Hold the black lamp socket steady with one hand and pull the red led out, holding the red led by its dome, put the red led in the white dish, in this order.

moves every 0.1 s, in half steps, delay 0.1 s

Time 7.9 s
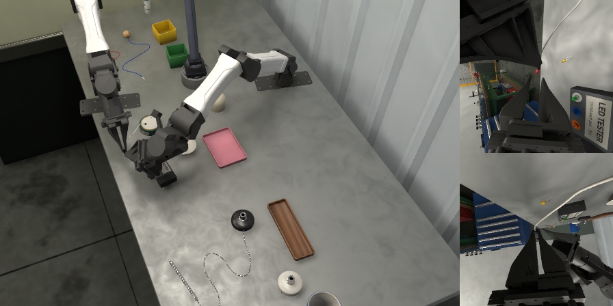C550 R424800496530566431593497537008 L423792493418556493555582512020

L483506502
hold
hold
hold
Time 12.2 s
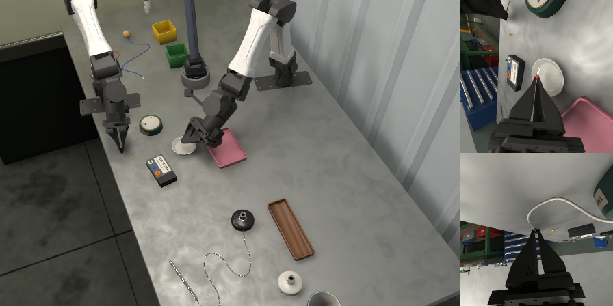C550 R418809506508579440599500514008 L464797510440569459553573543003

R497502495496504500500 L499532498501502502500
R498502496 L500520500
hold
R499500498497502499500
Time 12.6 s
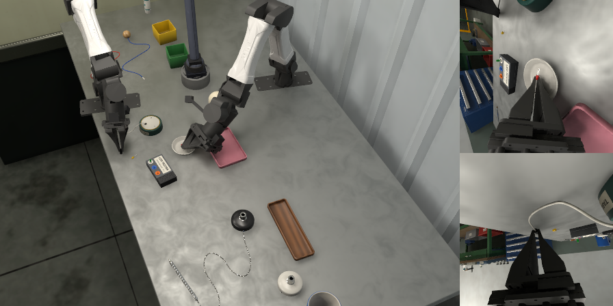C550 R418810506507578438599501512008 L464803510439568460553573544003

hold
hold
R499498498500502500515 L500502500500502500510
hold
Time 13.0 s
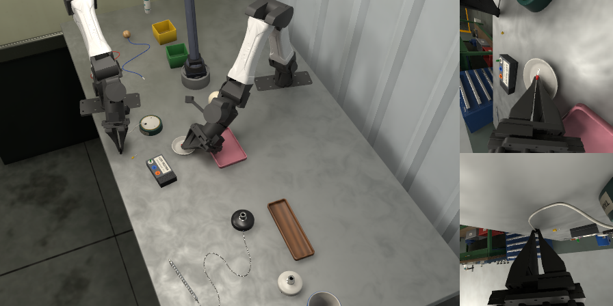C550 R418810506507578437599500512008 L464803510439568460553573544003

hold
hold
R499496498 L505504504
R498478496 L510486506
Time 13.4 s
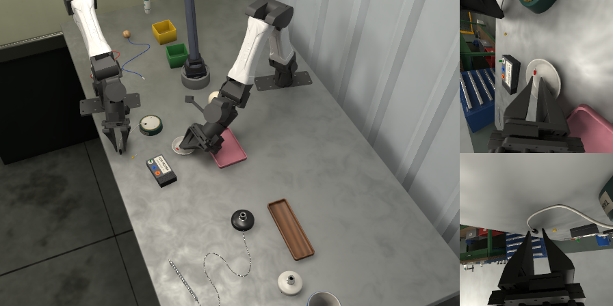C550 R418810506507578437599500512023 L463802509438567459552574543013

R498456496498500501517 L518460508500500496520
R496430493 L535432510
R492414489500500500530 L551416513499500498532
R489414483 L561424517
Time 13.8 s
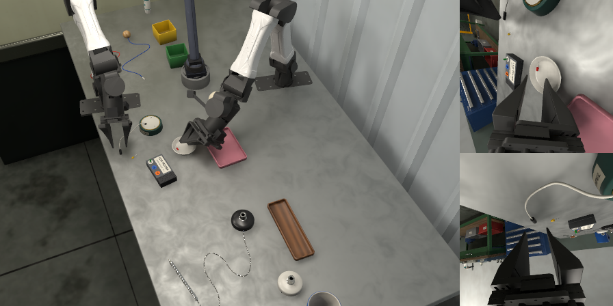C550 R417803505507577437599501512040 L466796511439568459553573543033

R487428480500500500518 L565438519500502500521
R486446483 L554458516
R488460486 L541472512
R493478490 L524486507502500499500
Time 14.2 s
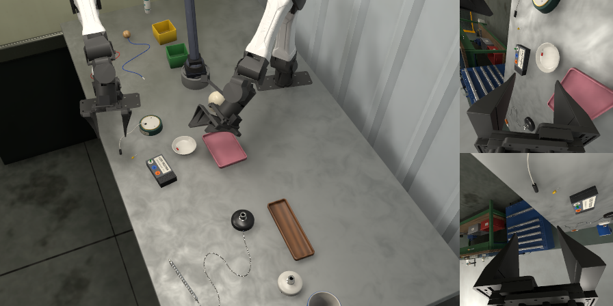C550 R415788502506577437599501511075 L478783513439568459553573542075

hold
R500498500
hold
hold
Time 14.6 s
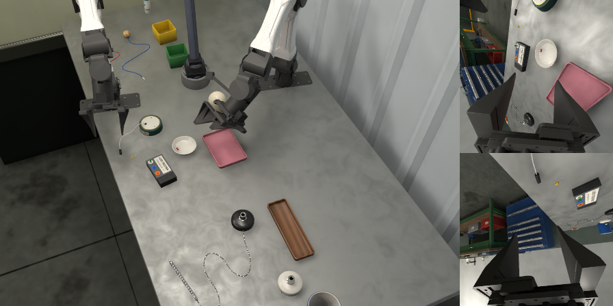C550 R414786501506577437599501511075 L480782514439568459553573543075

hold
hold
hold
hold
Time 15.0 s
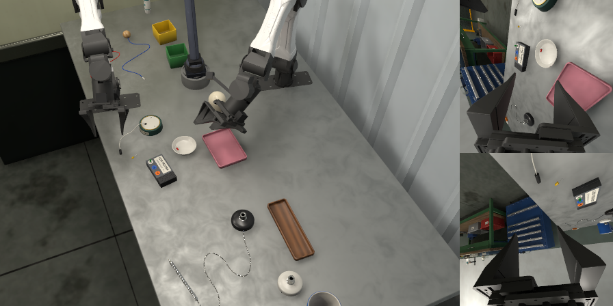C550 R414786501506577437599501511075 L480782514439568459553573543075

hold
hold
